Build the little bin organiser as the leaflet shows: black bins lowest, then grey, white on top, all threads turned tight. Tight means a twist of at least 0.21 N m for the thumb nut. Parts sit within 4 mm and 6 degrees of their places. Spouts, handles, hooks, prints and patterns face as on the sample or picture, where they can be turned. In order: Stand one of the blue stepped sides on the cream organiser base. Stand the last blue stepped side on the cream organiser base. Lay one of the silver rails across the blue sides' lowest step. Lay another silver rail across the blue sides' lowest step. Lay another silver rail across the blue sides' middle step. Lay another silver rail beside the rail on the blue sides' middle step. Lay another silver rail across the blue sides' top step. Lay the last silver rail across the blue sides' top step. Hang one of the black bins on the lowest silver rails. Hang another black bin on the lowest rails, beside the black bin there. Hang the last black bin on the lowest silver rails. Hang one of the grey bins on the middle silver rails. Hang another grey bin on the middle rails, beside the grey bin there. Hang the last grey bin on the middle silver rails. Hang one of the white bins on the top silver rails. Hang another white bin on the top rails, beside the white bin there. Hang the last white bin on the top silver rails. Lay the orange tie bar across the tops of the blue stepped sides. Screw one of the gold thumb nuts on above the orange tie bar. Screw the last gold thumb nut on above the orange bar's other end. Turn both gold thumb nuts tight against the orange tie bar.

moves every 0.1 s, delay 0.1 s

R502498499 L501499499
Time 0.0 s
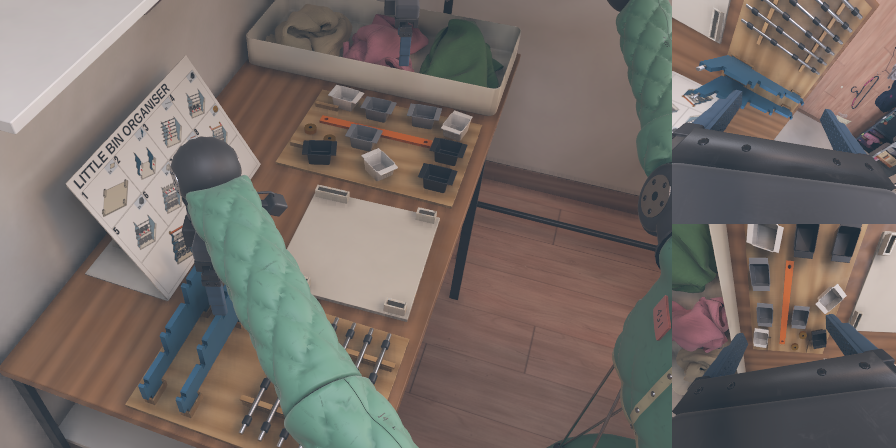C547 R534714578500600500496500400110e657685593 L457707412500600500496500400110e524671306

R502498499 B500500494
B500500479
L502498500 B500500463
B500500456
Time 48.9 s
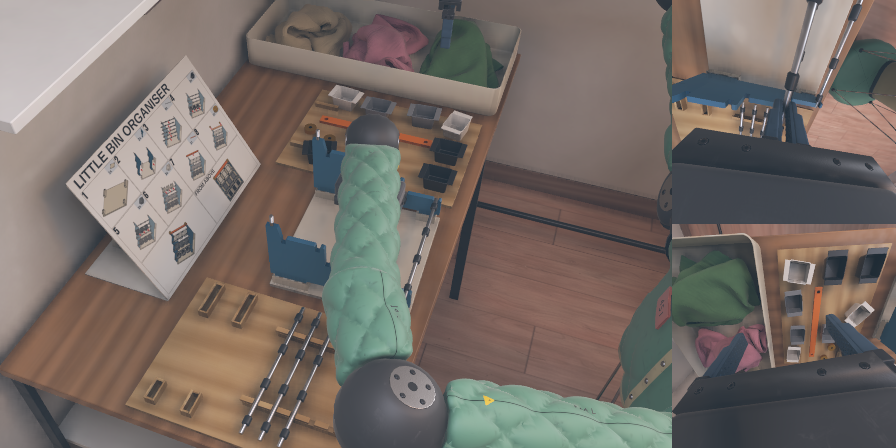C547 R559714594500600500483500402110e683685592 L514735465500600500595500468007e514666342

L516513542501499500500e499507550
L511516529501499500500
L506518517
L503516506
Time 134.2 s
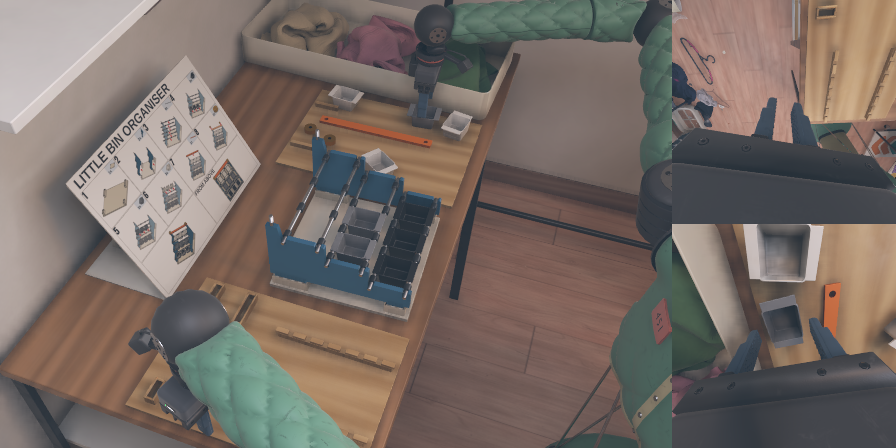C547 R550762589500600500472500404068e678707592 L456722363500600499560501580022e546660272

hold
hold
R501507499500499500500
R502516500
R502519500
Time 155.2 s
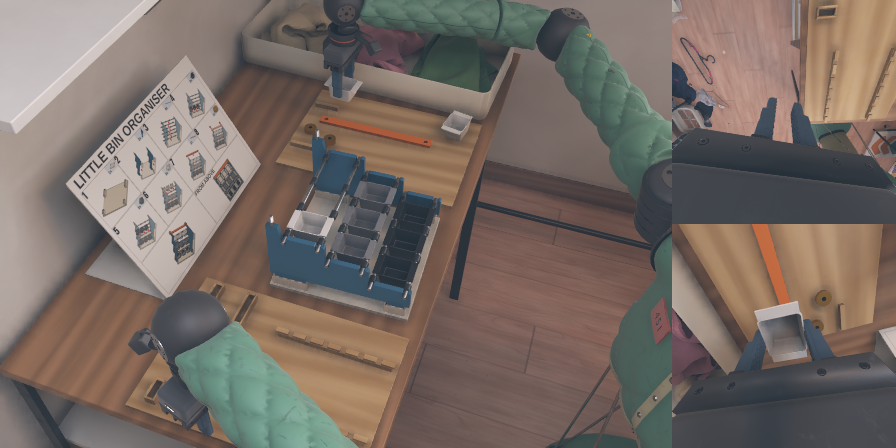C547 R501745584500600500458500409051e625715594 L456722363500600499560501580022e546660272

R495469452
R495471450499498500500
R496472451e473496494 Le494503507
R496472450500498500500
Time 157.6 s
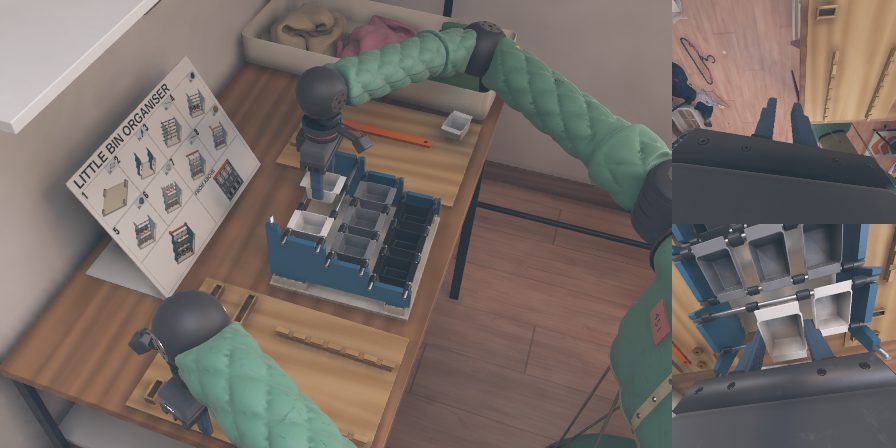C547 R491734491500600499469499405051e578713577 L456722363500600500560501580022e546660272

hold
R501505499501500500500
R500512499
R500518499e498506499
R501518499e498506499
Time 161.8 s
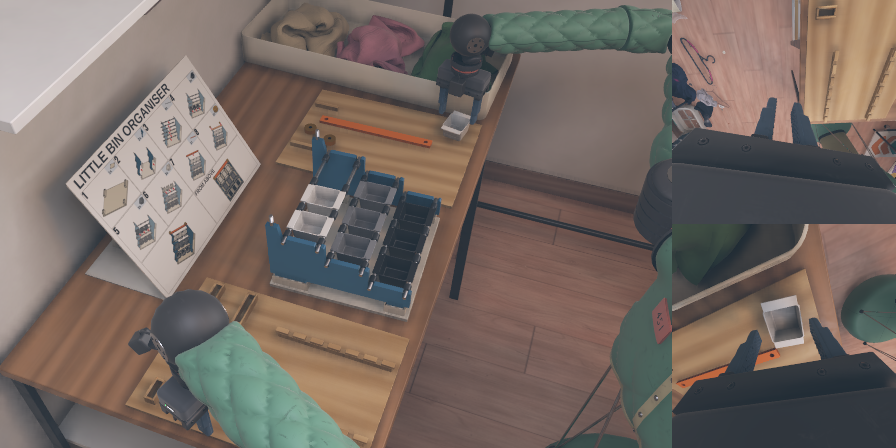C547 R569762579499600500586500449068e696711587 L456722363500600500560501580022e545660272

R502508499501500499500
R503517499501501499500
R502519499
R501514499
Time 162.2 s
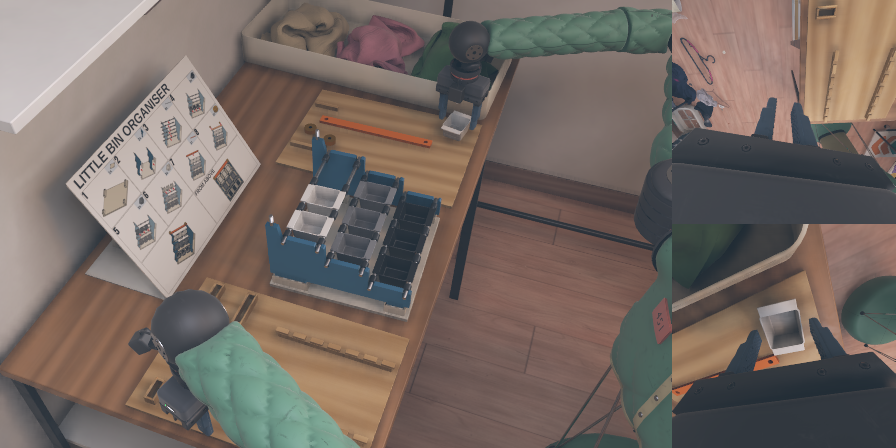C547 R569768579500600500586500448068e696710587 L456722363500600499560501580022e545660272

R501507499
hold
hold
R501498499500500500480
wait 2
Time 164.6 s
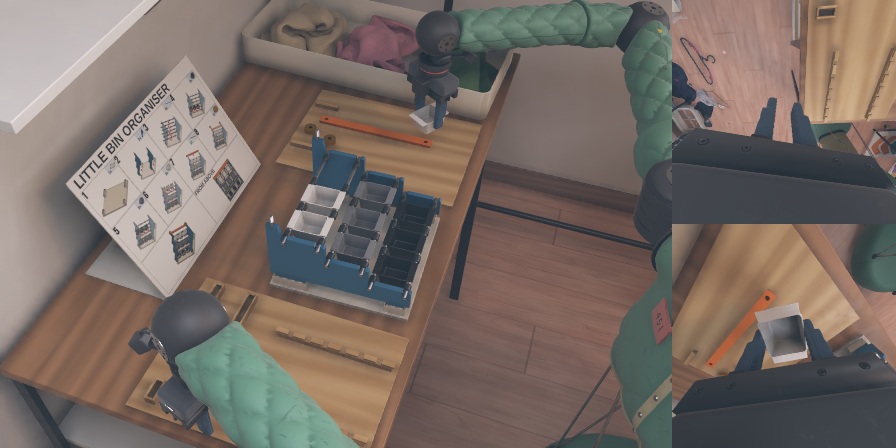C547 R545746556501600500554500416051e660712595 L456722363500600499560501580022e546660272

R466479465500518500500
R466481465500519500500
R467482465500519501500
R467483465500519501500
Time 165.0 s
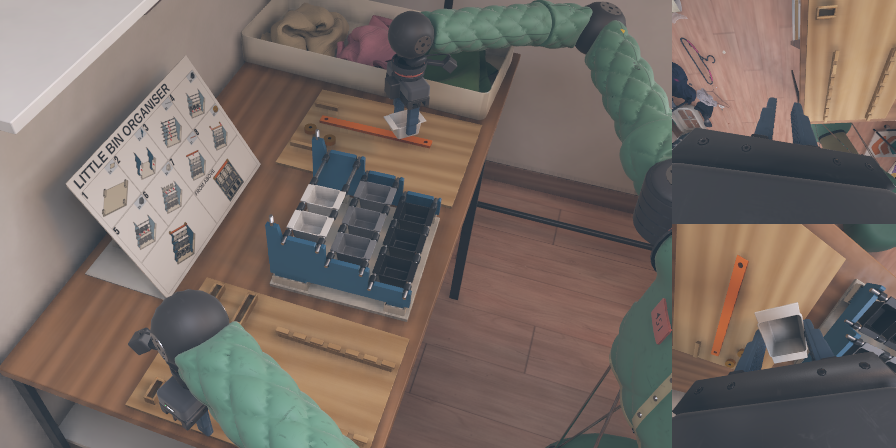C547 R531738541501600500530500404051e637713595 L456722363500600499560501580022e546660272

R466483465500519500500
R466485465500519500500e441498490 Le495503505
R466486465500518500500
R466486465500518501500
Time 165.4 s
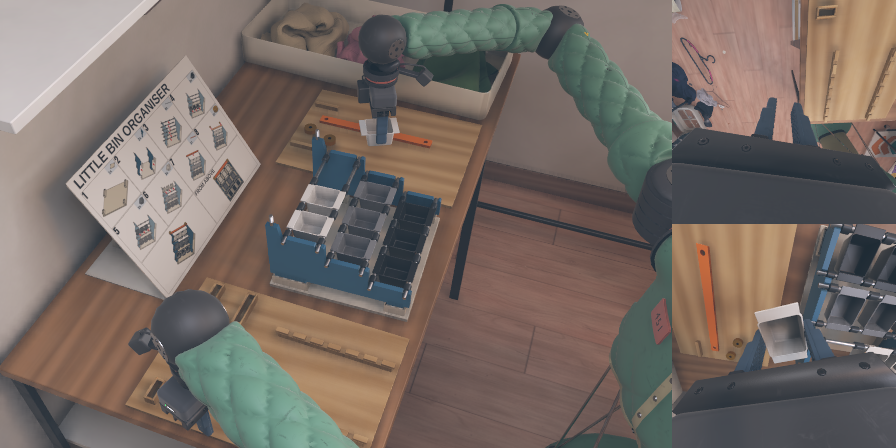C547 R516732527501600500503500400051e615712592 L456722363500600499560501580022e546660272

R467489465500519500500
R470493468500517500500
R473498472500515500500
R481504479500511501500
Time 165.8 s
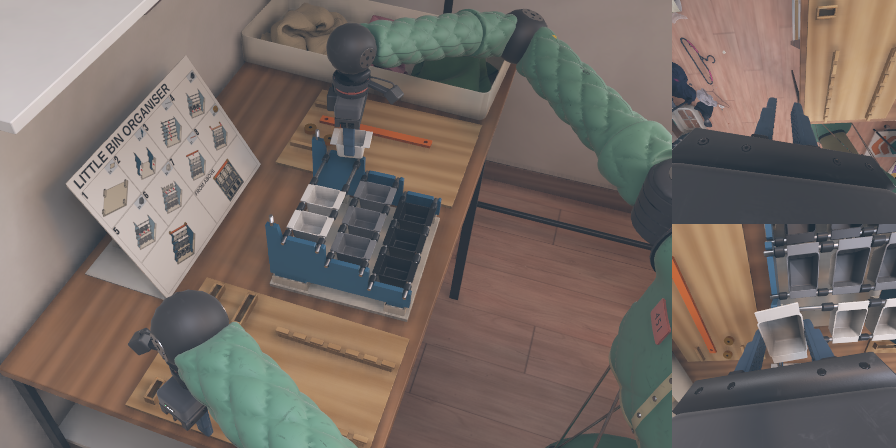C547 R502729513502600500477500403051e595712585 L456722363500600499560501580022e546660272

R489510488500507501500e484501493
R496512495
R500510498
R501506499
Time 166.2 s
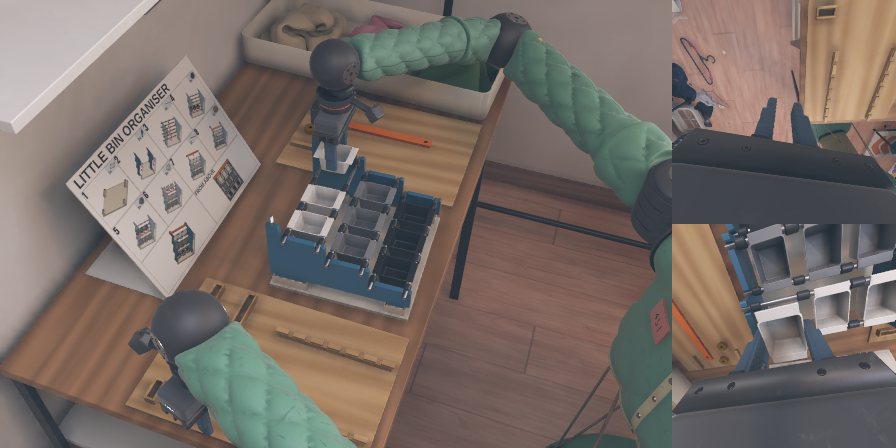C547 R498733509501600500469500405051e593712584 L456722363500600499560501580022e546660272

R501501499
hold
hold
R500505500
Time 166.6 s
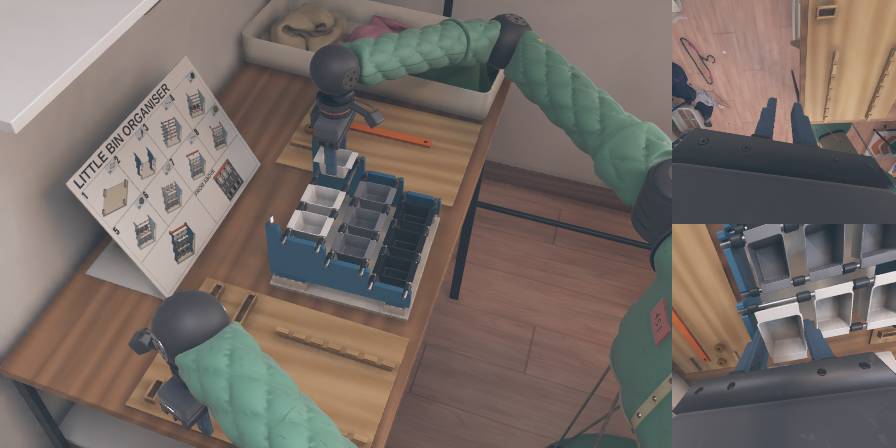C547 R498735509501600500469500405051e593713584 L456722363500600500560501580022e546660272

R500512500
R500517500
R500517499500500501500
R501514499
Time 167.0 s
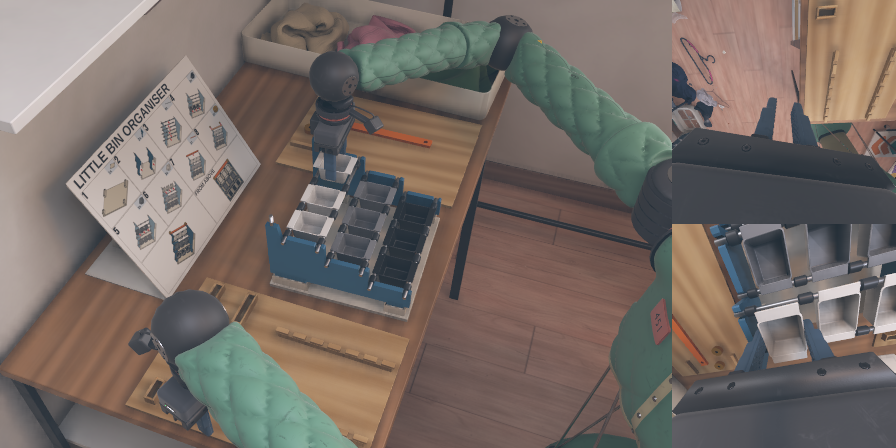C547 R497741509501600500469500405051e594715585 L456722363500600499560501580022e546660272

R502509499500500500511
R501503499
hold
hold
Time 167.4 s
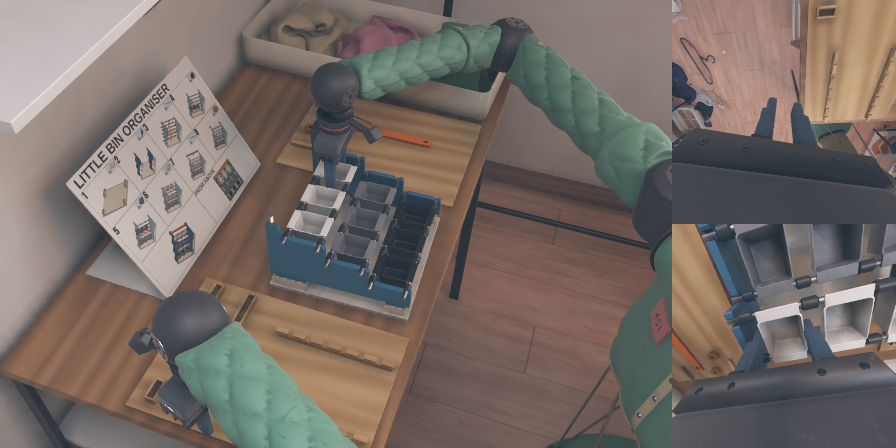C547 R497744509501600499469500405062e595716585 L456722363500600499560501580022e546660272

hold
hold
R501488499
R502478501
R507472512
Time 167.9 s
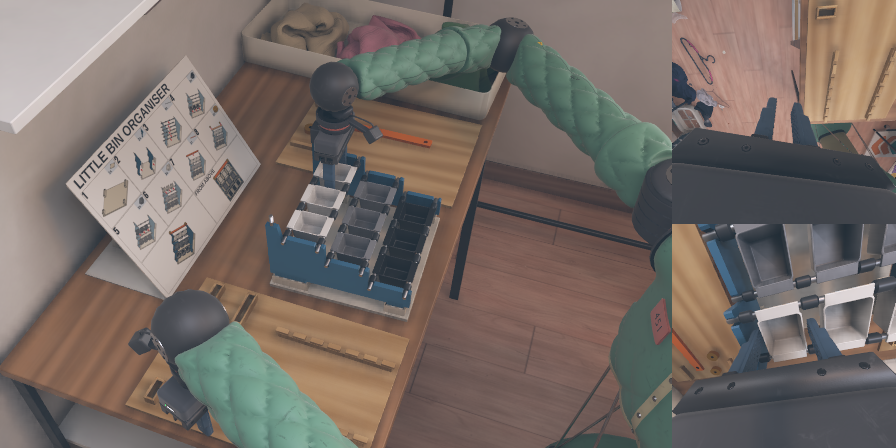C547 R497742509501600499469500405062e594715585 L456722363500600499560501580022e546660272

R513474526500501500500
R519483540
R523495548500501500480
R524504552
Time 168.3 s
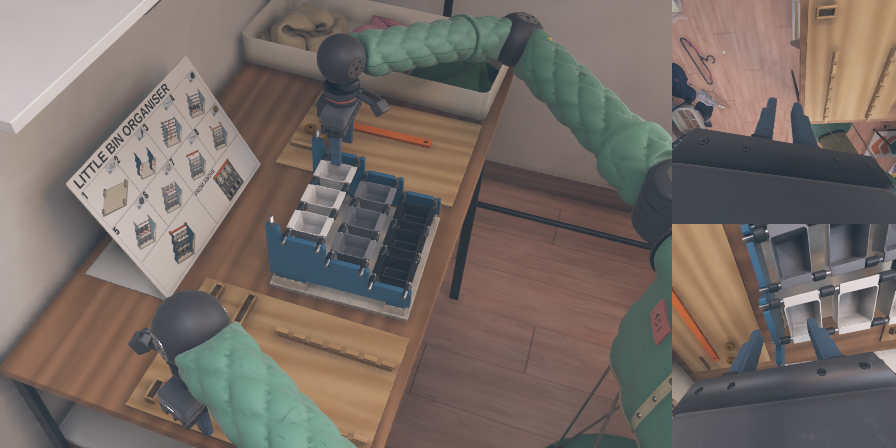C547 R503734522501600499468500405062e607714590 L456722363500600500560501580022e546660272

R523509550501501500500
R522513550501501500500
R523514549
R523516548500501500500
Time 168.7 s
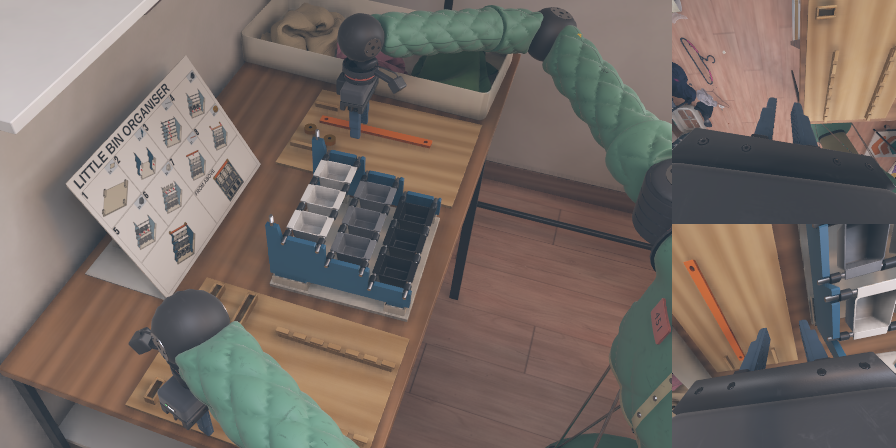C547 R512739543501600500467500406042e626714594 L456722363500600500560501580022e546660272

R523517549
R521520547501501501500
R521522547
R519523542500501500500e526500502
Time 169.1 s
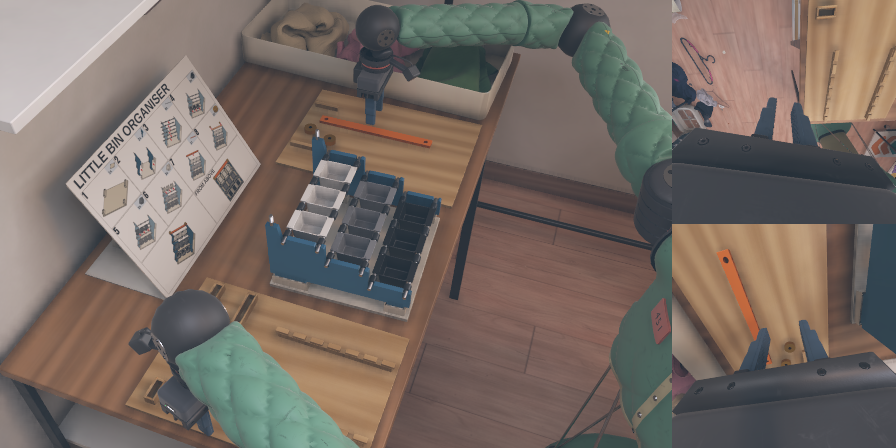C547 R521747564500600500466500406042e643713596 L456722363500600500560501580022e546660272

R517523535500501500500e520501501
R512522524e512502500
R507519513
R504516505
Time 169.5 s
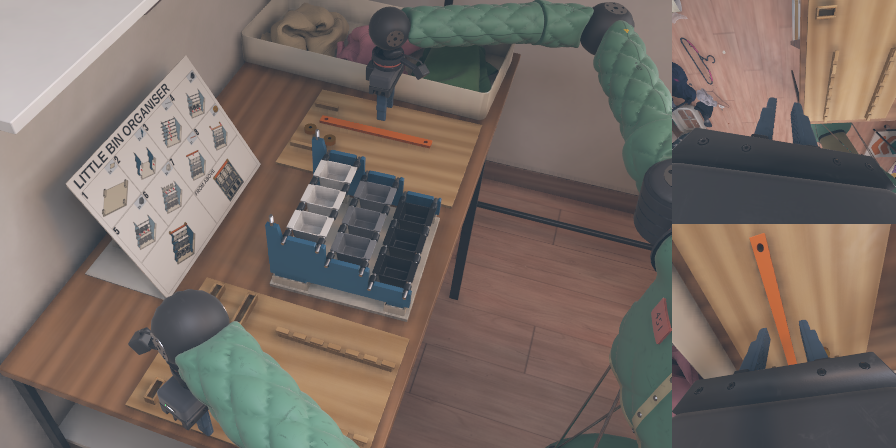C547 R526758577500600499465500406042e652713596 L456722363500600500560501580022e546660272

R502512501
R501506499
hold
hold
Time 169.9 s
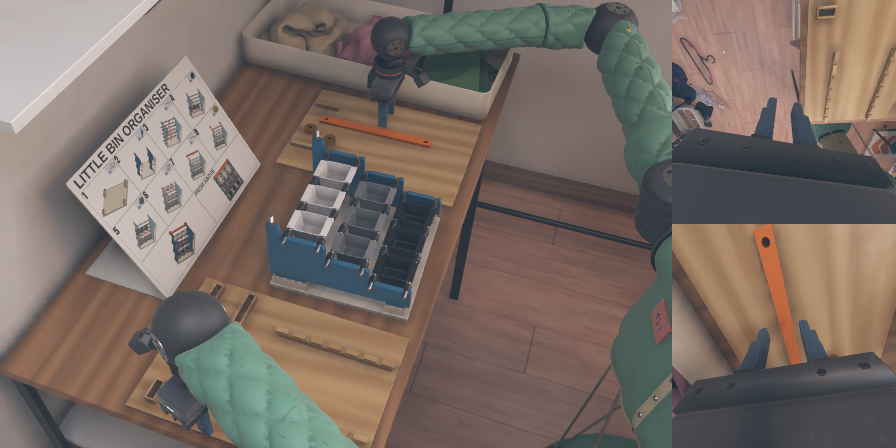C547 R527762578500600500465500406042e652713596 L456722363500600499560501580022e546660272

hold
hold
R500505499
R500513499
R500519499
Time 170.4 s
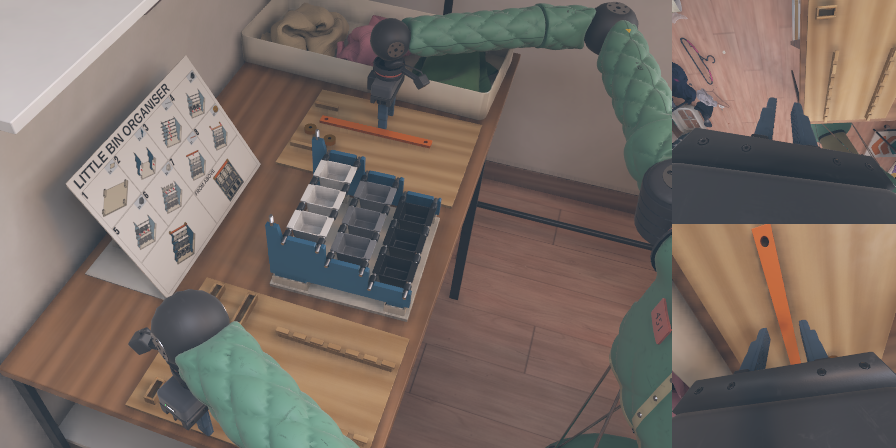C547 R527765578500600500465500406042e652713596 L456722363500600500560501580022e546660272

R501521499
R501517499
R501511499
R501505499
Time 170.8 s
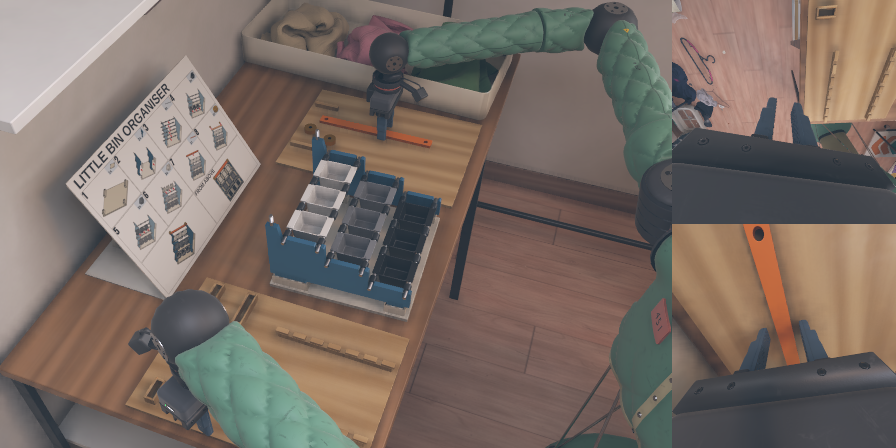C547 R527773578500600500465500406042e652713596 L456722363500600499560501580022e546660272

hold
hold
R501498499500500500460
R501498499500500500460
R501498499500500500460
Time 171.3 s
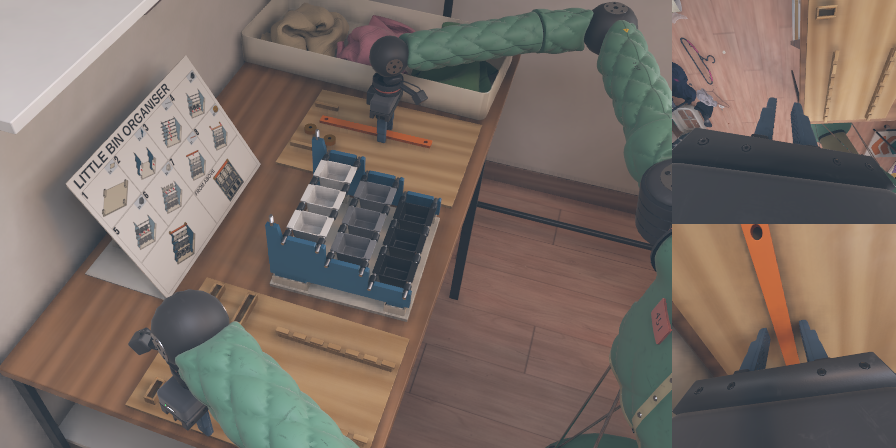C547 R527774578500600500465500406034e652713596 L456722363500600499560501580022e546660272

R501497500501500500466
hold
R501498499
hold
hold
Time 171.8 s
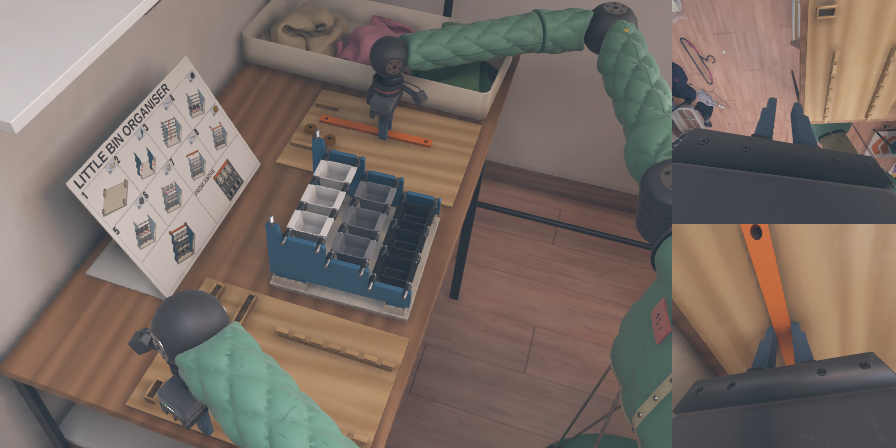C547 R527774578500600500465501406021e652713596 L456722363500600499560501580022e546660272

hold
R499488497500501500500
R497478493500503500500
R492468483500508501500
R488463473500512500500
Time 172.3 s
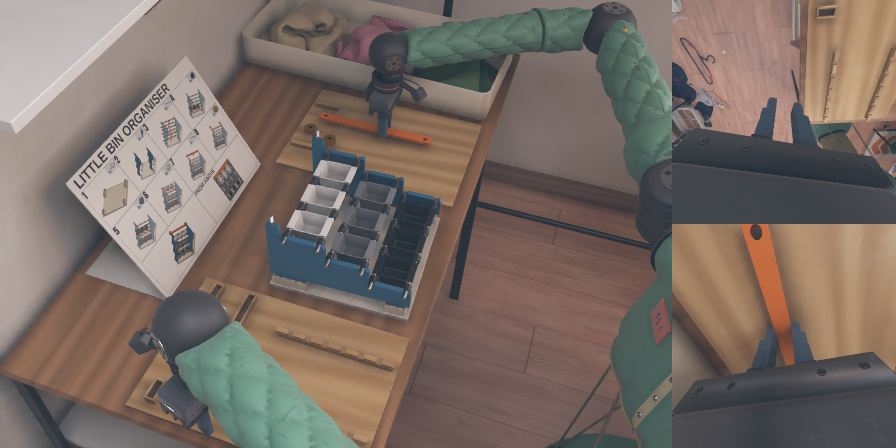C547 R526768576500600500462500407021e650713596 L456722363500600499560501580022e546660272

R483460465500516500500
R481463462500518500500
R480465461500519500500
R480465460500519500500
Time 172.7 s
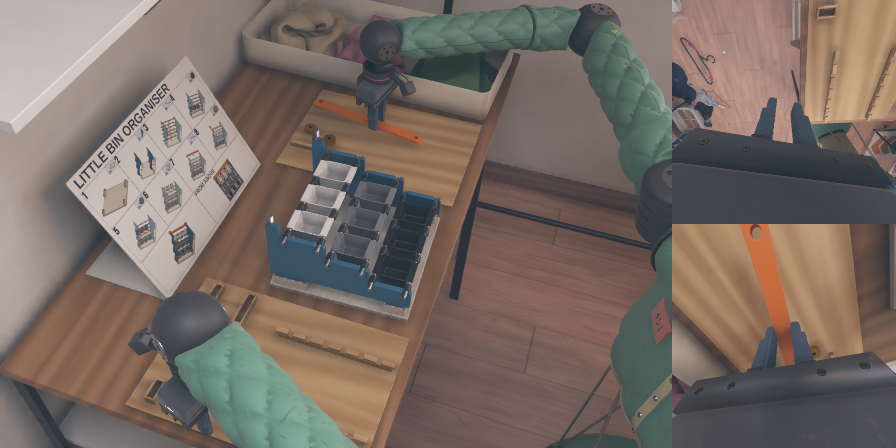C547 R518753562500600500441500419021e637714595 L456722363500600499560501580022e546660272

R481467461500519500500
R480468459500520500500e454498494 Le495502506
R480469459500520500500
R479469459500520500500
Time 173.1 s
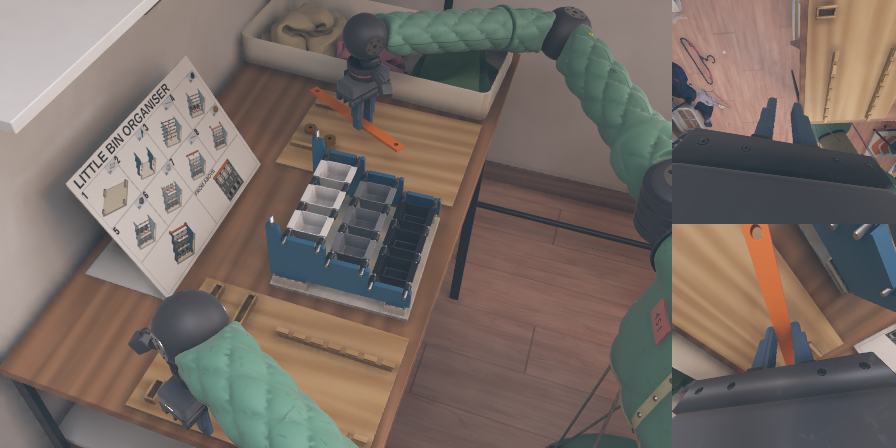C547 R510741546501600500421501439021e620713593 L456722363500600499560501580022e546660272

R480473460500519500500
R481473460500519500500
R481473459500519501500
R481475460500519500500
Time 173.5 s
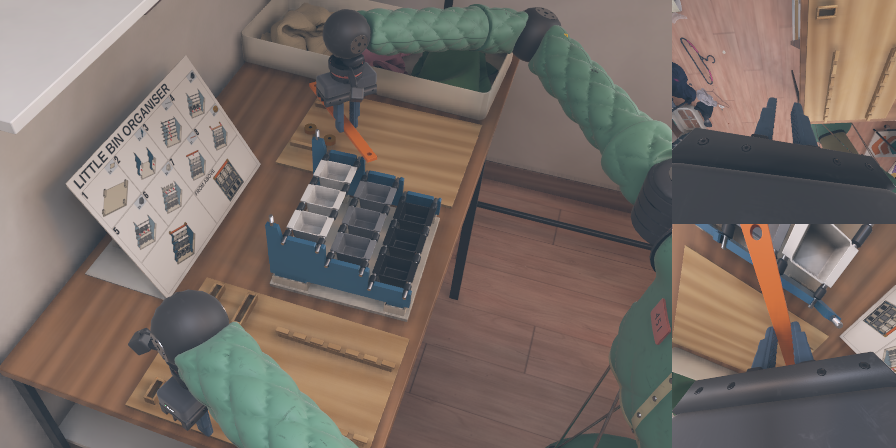C547 R501729529501600500407501463021e603712588 L456722363500600499560501580022e546660272

R480477460500519500500e455491482
R480478460500519500500
R481479460500519501500
R480481459500520501500e460487479
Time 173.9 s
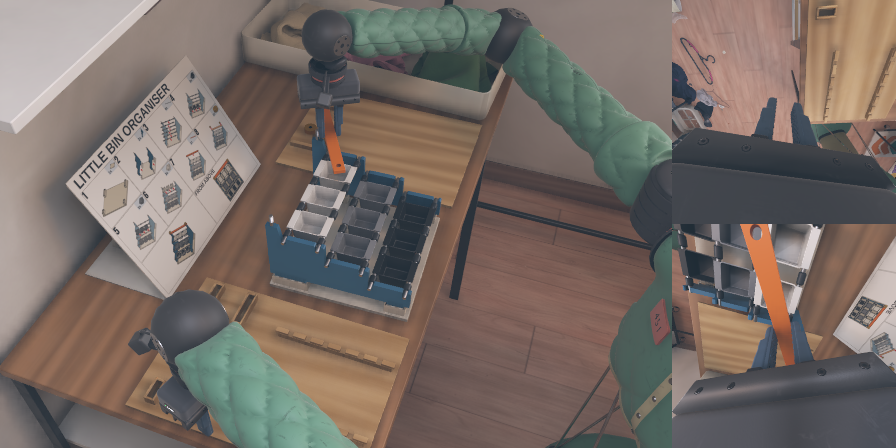C547 R492720512501600500400501490021e586708581 L456722363500600499560501580022e546660272

R480485460500519500500e463481478
R481489460500519500500e469474479
R483497464500518500500e472480480
R485504468500515501500
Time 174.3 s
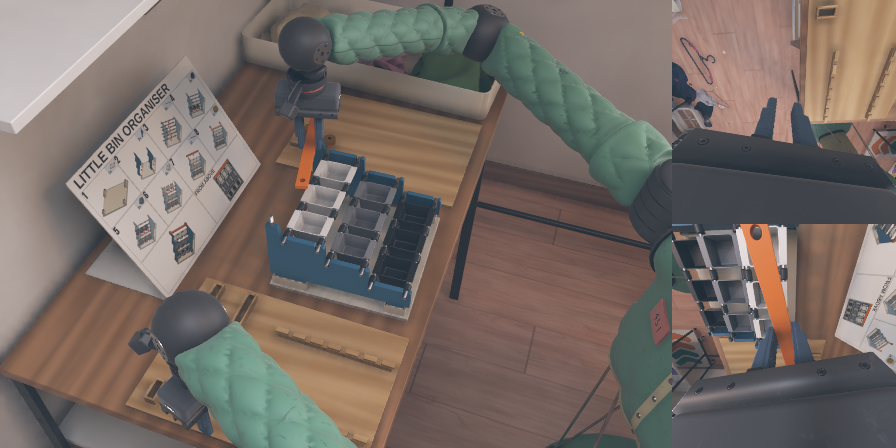C547 R484716496501600500402501519021e574698573 L456722363500600499560501580022e546660272

R490514479500510501500
R495519489500505500500
R499517496
R501512498
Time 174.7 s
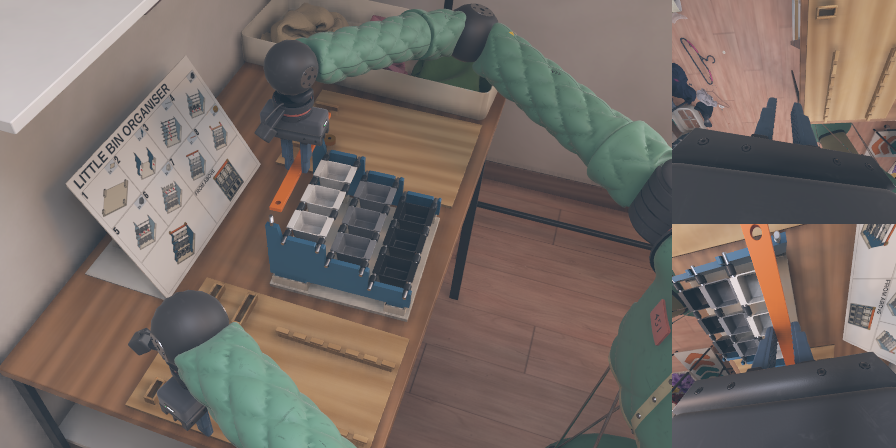C547 R480722488501600500405501531021e570700570 L456722363500600499560501580022e546659272

R502506499
hold
hold
hold
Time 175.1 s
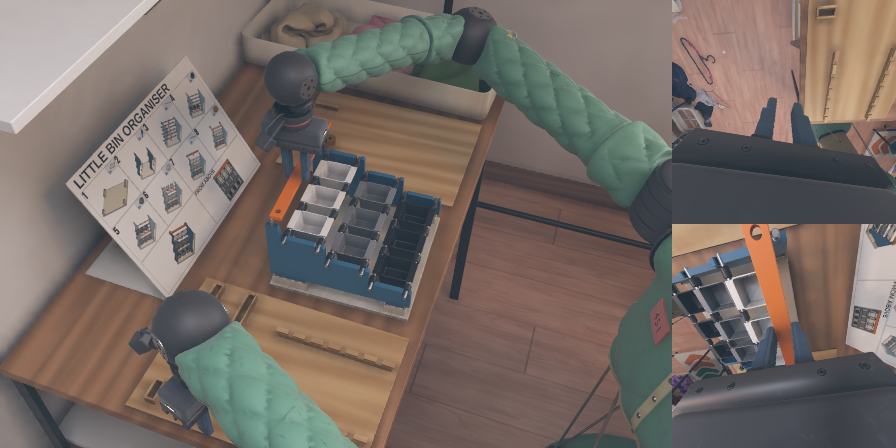C547 R480725488501600500405501531021e570701571 L456722363500600500560501580022e546659272

hold
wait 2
R500498499
R498498500
R496499501500501501500
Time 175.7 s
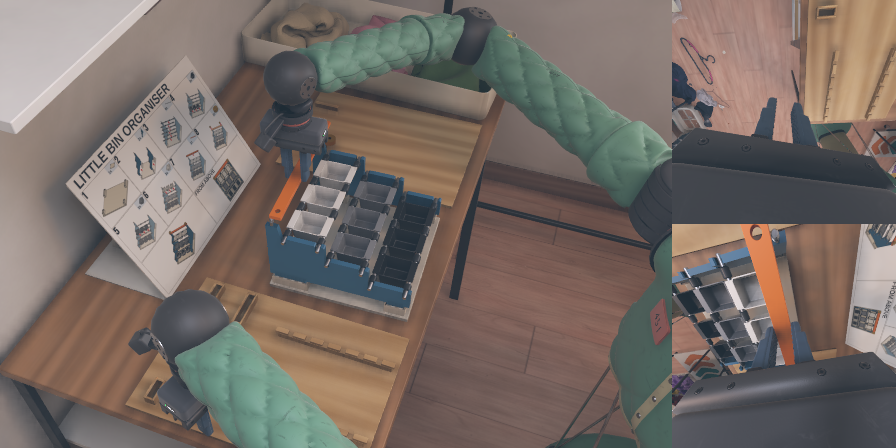C547 R479725489501600500405501531021e570701570 L456722363500600499560501580022e546659272

R495499502
R495499502
R496499501
R497500500
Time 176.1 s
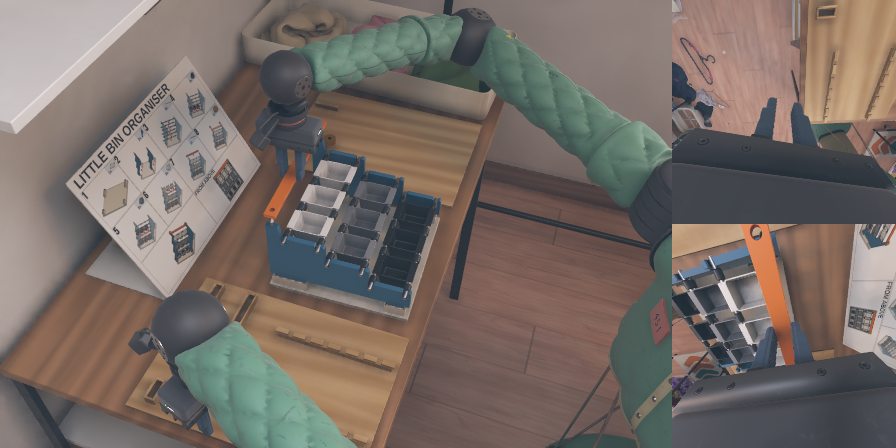C547 R477725490500600500405500532021e569701570 L456722363500600499560501580022e546659272

R499502500
R501503500
R501504499
R501504499
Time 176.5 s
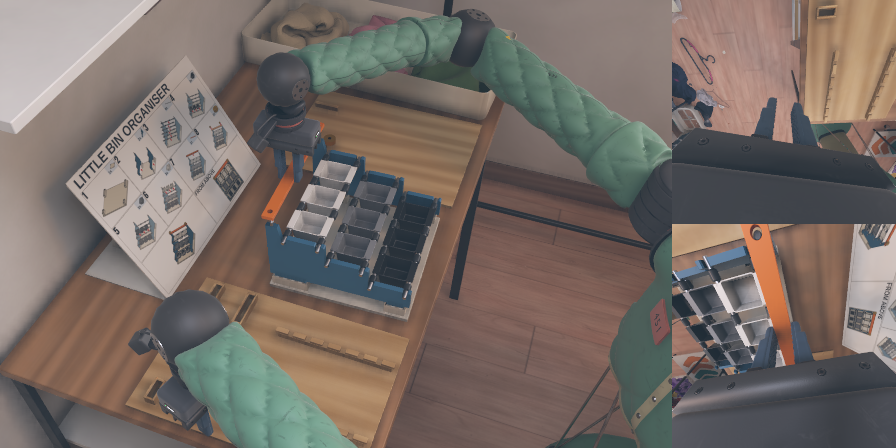C547 R476727490500600500405500532021e569702570 L456722363500600499560501580022e546659272

R501504499
R501504499
R501504499
R501504499
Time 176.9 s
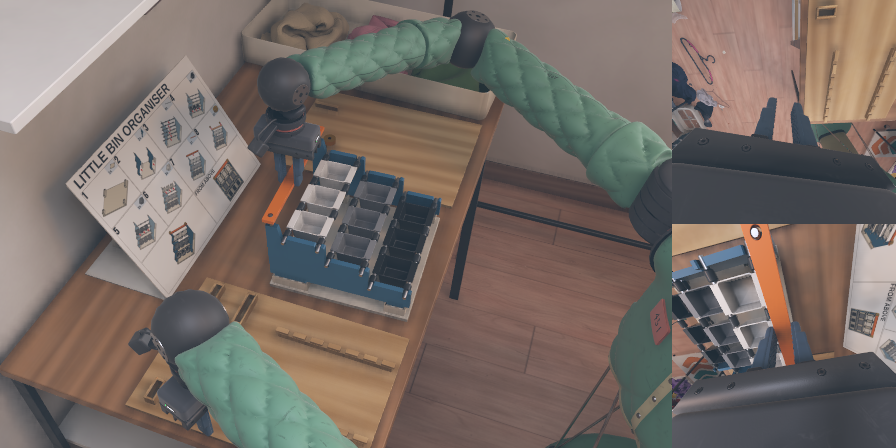C547 R476730490500600500405500532021e569703570 L456722363500600499560501580022e546659272

R501504499
R501504499
R501504499
R501504499
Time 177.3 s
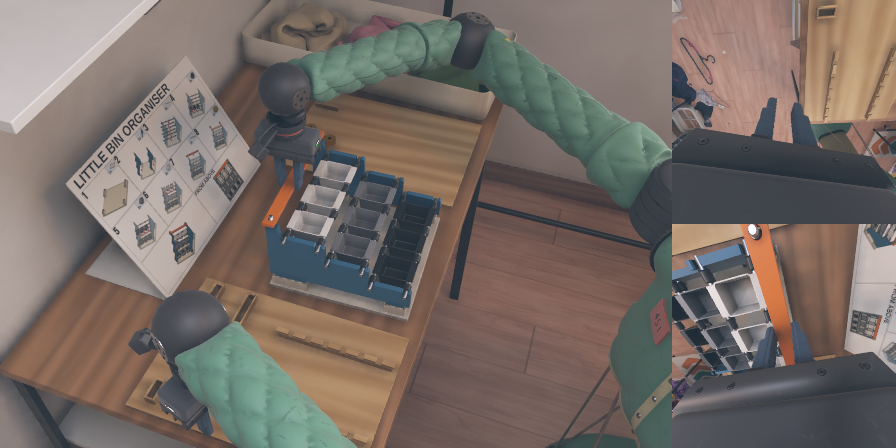C547 R476732490500600499405500531021e570704571 L456722363500600500560501580022e546659272

R501503499
R501498499500500500500
hold
hold
hold
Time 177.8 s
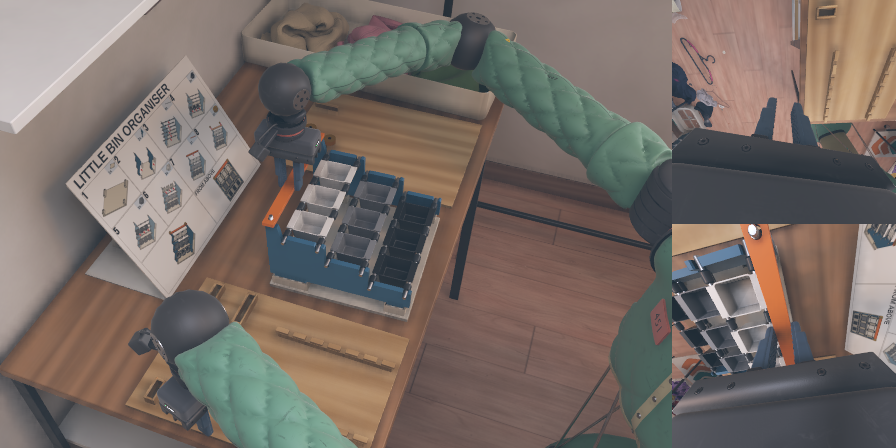C547 R476732490500600499405500531021e570704571 L456722363500600499560501580022e546660272

hold
hold
R501498499501500500500
hold
R500499500502501500500
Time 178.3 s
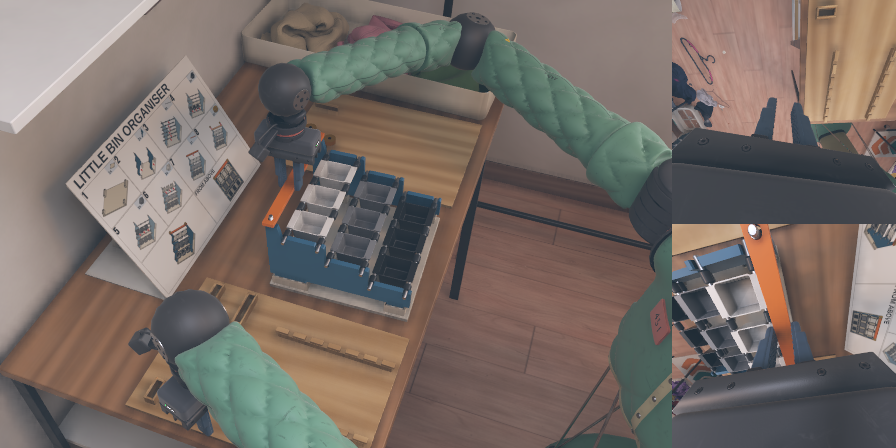C547 R476732490500600499405500531021e570704571 L456722363500600499560501580022e546659272

hold
R502500500
hold
R503500499
R502500498
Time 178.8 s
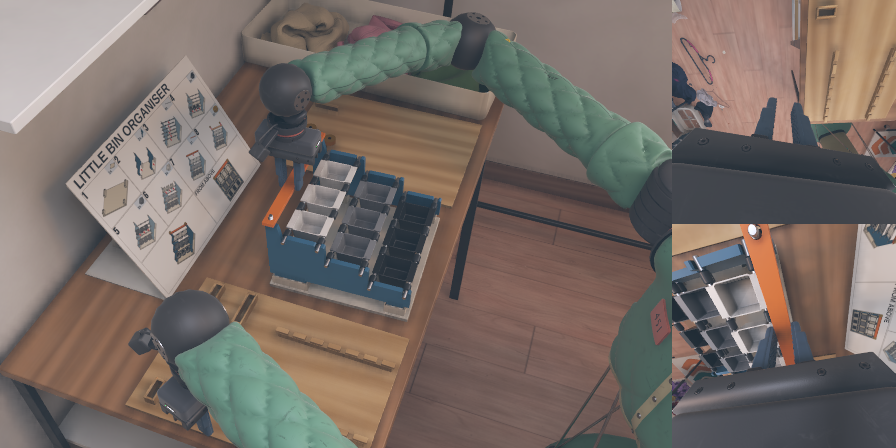C547 R476732490499600500405499532021e570704571 L456722363500600499560501580022e546659272

R501500498
R500498499
R500498500500500500500
R501499500
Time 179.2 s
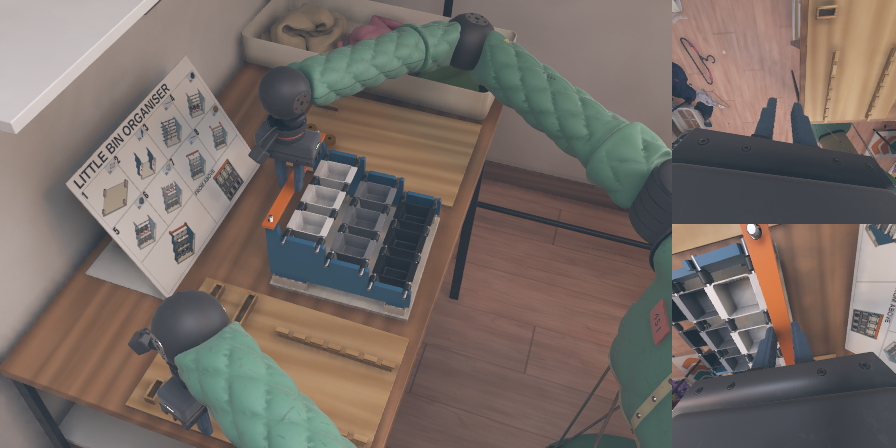C547 R476733490500600501405500532021e570704571 L456722363500600500560501580022e546659272

R501501499
R501501499
hold
hold
